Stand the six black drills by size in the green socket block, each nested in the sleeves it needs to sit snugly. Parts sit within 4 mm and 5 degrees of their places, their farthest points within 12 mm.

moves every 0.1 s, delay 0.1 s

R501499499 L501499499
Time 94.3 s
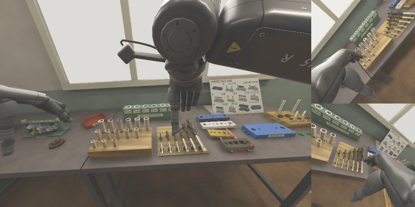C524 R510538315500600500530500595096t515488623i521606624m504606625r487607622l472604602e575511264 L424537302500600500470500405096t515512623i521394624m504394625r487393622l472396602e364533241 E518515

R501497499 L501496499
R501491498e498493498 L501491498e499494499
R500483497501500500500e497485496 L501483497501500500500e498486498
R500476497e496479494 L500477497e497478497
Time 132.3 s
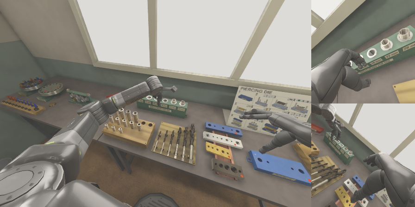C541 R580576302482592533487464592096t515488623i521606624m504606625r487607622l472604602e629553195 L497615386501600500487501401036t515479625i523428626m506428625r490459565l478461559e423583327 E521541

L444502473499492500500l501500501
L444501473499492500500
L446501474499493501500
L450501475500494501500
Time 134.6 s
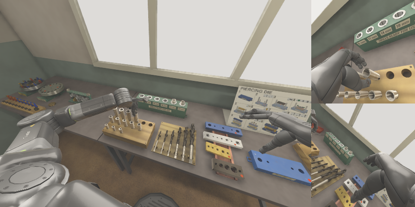C541 R580576302482593533487464592096t515488623i521606624m504606625r487607622l472604602e629553195 L463621369500600500503500400035t515479625i523428626m506428625r490460566l479461560e391578310 E521541

L500511500t500494500
L500506499t500494500i500506500m500505500
Lt500494500i500506500m500505500
Lt500496499i500502500m500501500
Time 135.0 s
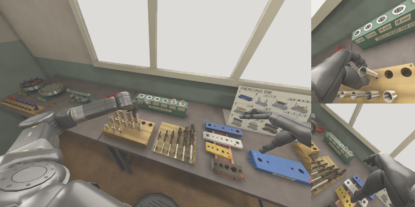C541 R580576302482593533487464592096t515488623i521606624m504606625r487607622l472604602e629553195 L463624369500600500504500400025t515473625i524434626m506433626r490460566l479461560e391579310 E521541

L499500500t501488496i499505498m500504498r500499498l500500498
Lt502481494i499508497m500507497r500500497
Lt502480493i499510496m500509496l501500497
L500499500t502480494i499511497m499510496r500500497
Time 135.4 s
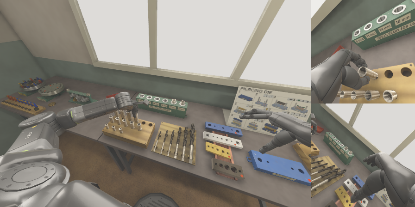C541 R580576302482593533487464592096t515488623i521606624m504606625r487607622l472604602e629553195 L462624369500600500504500400022t515471624i524435625m507433625r490460564l479460557e391579310 E521541

L500496500r500500497l501500498
L500490500r500500497l500500498
L500477500500501500500i498510497r500500497l500500498
L500463500
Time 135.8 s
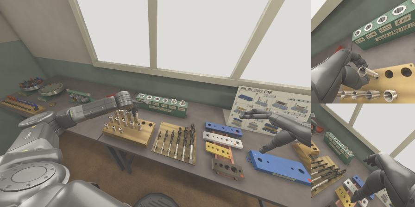C541 R580576302482593533487464592096t515488623i521606624m504606625r487607622l472604602e629553195 L462621369500600500503500400022t515471624i524435625m506434625r490460560l479460555e391578310 E521541

L504452503501501500500r500499497l500499498
L510446507500502500500
L521450514500502500500
L532461523500502500500r499499498l500499498
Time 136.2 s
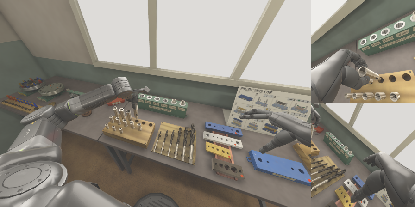C541 R580576302482593533487464592096t515488623i521606624m504606625r487607622l472604602e630553195 L466602372500600500501500400022t515471624i524435625m505434625r490459558l479459553e397575316 E521541

L541473529500502500500e547496532
L544481533500502500500e548494529
L546486533501502500500r500498499
L546490533501502500500
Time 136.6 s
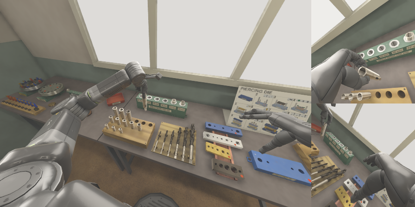C541 R580577302482593533487464592096t515488623i521606624m504606625r487607622l472604602e629553195 L483594384500600499498499400022t515471624i524435625m505434625r490458556l478459551e415573328 E521541

L546493533501502500500
L546495534501502500500
L543497532501502500500
L539498528
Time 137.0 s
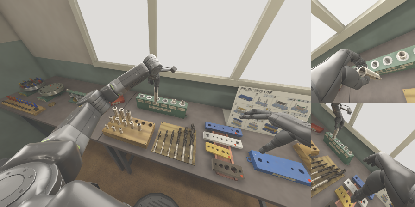C541 R580577302482593533487464592096t515488623i521606624m504606625r487607622l472604602e629553195 L502592398500600499495499400022t515471624i524435625m505434625r490457556l478459551e437570334 E521541

L532499523
L524500518
L517501514
L511504510
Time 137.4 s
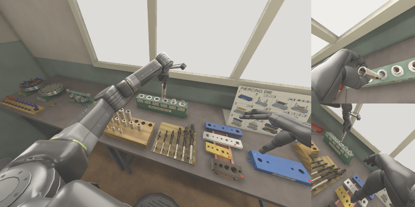C541 R580577302482593533487464592096t515488623i521606624m504606625r487607622l472604602e629553194 L513593406499600499495499400022t515471624i524435625m505434625r490457556l478459551e451566335 E521541

L506503506
hold
hold
L499498499
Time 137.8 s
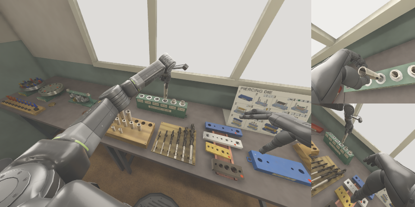C541 R580577302482593533487464592096t515488623i521606624m504606625r487607622l472604602e629553194 L515594407500600500495500400022t515471624i524435625m505434625r490457556l478459551e454566334 E521541

hold
L499499499
L499501498
L500504498
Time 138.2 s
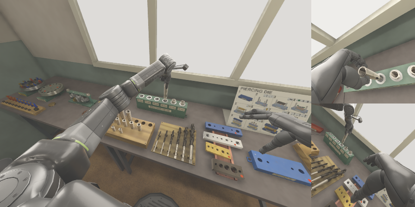C541 R580577302482593533487464592096t515488623i521606624m504606625r487607622l472604602e629553194 L515595407500600500495500400022t515471624i524435625m505434625r490457556l478459551e454566334 E521541

L499506498t501481494
L499506499
L499504499
hold
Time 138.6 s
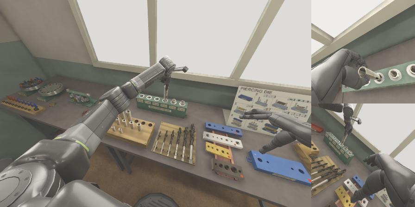C541 R580577302482593533487464592096t515488623i521606624m504606625r487607622l472604602e629553194 L515598407500600500495500400022t515471624i524435625m505434625r490457556l478459551e453568334 E521541

hold
L498497499
hold
L498500499t502474491i498514496m500513495
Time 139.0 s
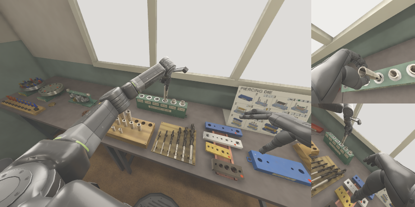C541 R580577302482593533487464592096t515488623i521606624m504606625r487607622l472604602e629553194 L515598407500600500495500400022t515471624i524435625m505434625r490457556l478459551e453568334 E521541

L499506499t502472489i498515495m500514494e497501499
L498514499t502471489i498516495m500515494
L498522500
L498528500
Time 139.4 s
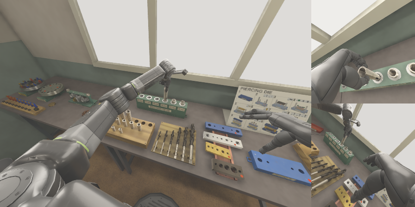C541 R580577302482593533487464592096t515488623i521606624m504606625r487607622l472604602e629553194 L515603407500600500495500400021t514471624i524437625m506434625r490457556l478459551e452570334 E521541

L498531499
L498535499
L498536499
L498533500
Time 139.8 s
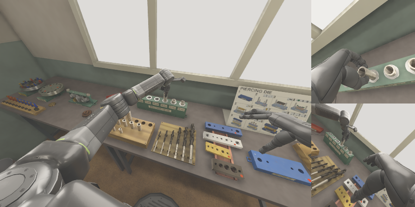C541 R580577302482592533487464592096t515488623i521606624m504606625r487607622l472604602e629553195 L515615407500600500495500400020t514471624i524437625m506434625r490457556l478459551e453576333 E521541

L498527500t505471489
L498520499
L498515499
L498510500
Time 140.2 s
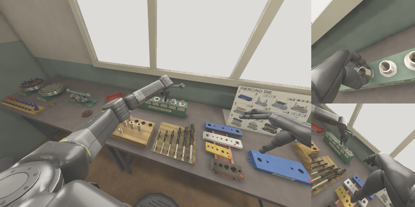C541 R580577302482592533487464592096t515488623i521606624m504606625r487607622l472604602e629553195 L515624407500600500495500400020t515471624i524437625m506434625r490457556l478459551e453580331 E521541

hold
hold
hold
L498503500t503478493i497510497m500511496
L498500500t501492498i499503499m500504499
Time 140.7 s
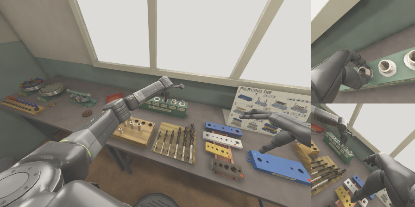C541 R580577302482592533487464592096t515488623i521606624m504606625r487607622l472604602e629553195 L515624408500600500495500400020t515471624i524437625m506434625r490457556l478459551e453580332 E521541

L498500500500500500500t500501500i500499500m500499500
L498498500t500501500m500499500
L498493499t500501500i500498500m500498500
L498486499500499500500t500501500i500497500m500498500
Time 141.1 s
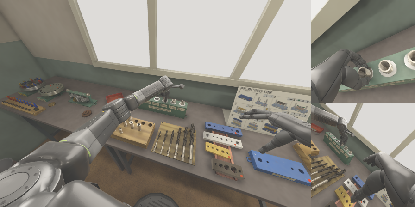C541 R580577302482593533487464592096t515488623i521606624m504606625r487607622l472604602e629553195 L515623407500600500495500400025t515474625i525435625m506432625r490457556l478459551e453580331 E521541

L495478497t500505500i500493500m500494500r500501501l500501501e494490504
L489476494500498500500t500506500i500493500r500501502l501502503e487490504
L476482487500497500500t500504500m501497500r500502506l500502505
L463490481500496500500i499498500r500501504l500501503
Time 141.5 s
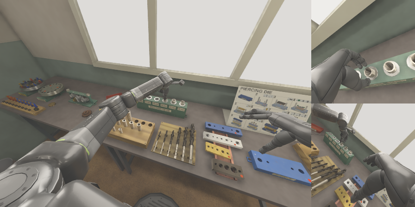C541 R580577302482592533487464592096t515488623i521606624m504606625r487607622l472604602e629553195 L511615405500600500498500400037t514479625i525428625m506427625r490459558l479460554e447577332 E521541

L451497475500495500500r500503504l500500502
L447499473500494500500r500502503l501500502
L446501471499494500500r500501503
L445501471499494500500r500500502
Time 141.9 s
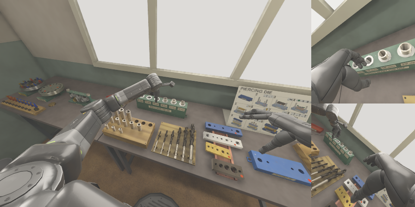C541 R580577302482592533487464592096t515488623i521606624m504606625r487607622l472604602e629553195 L492615395500600501505501400037t514479625i524427625m507427625r490461563l479461557e426582329 E521541

L445502471499494500500l500500502e447499481
L445502471499493500500r500499502e447495478
L446501471499493500500l500500502
L447501472499494500500
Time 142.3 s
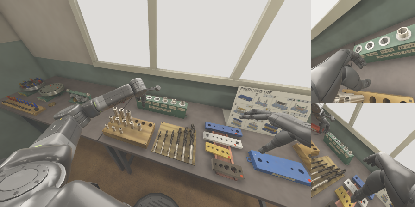C541 R580577302482593533487464592096t515488623i521606624m504606625r487607622l472604602e629553195 L470616383500600500514500401037t514479625i524427625m507427625r490460565l478461559e405581320 E521541

L451501474500495500500
L456502476500496500500
L467501482
L479500489499499500500
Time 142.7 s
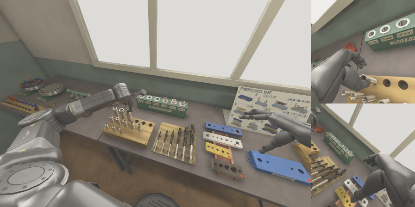C541 R580577302482592533487464592096t515488623i521606624m504606625r487607622l472604602e630553195 L453617374500600501520501402037t514479625i524427625m507427625r490460566l479461559e389576309 E521541

L490499495
hold
hold
hold
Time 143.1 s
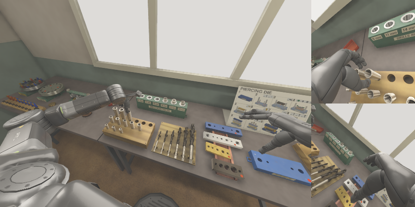C541 R580577302482593533487464592096t515488623i521606624m504606625r487607622l472604602e629553195 L450617373500600500520500402037t514479625i524427625m507427625r490460566l479461559e387574307 E521541

hold
L500503500
L500507500
L500514500
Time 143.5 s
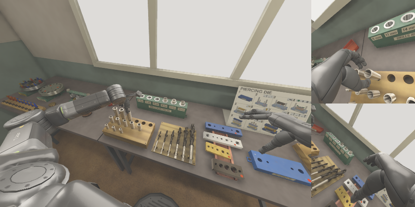C541 R580577302482593533487464592096t515488623i521606624m504606625r487607622l472604602e629553195 L450618373500600500520500402037t514479625i524427625m507427625r490460566l479461559e387575307 E521541

L500517500t501496500i500503500m500503500
L501516499t501494500i500505500m500505500
L501510500i500505500m500505500
L500505500t500495500i500505500m500505500
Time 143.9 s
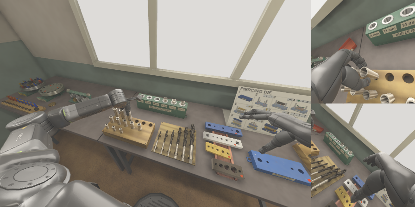C541 R580577302482593533487464592096t515488623i521606624m504606625r487607622l472604602e630553195 L450624373500600500520500402028t515474625i524431625m507431625r490460566l479461559e387577307 E521541

Lt500495500i500505500m500505500
Lt499500500i500505500m499500500
Lt500495498i500502499m500502499
Lt501487496i499504498m500505497r500500498l500500498
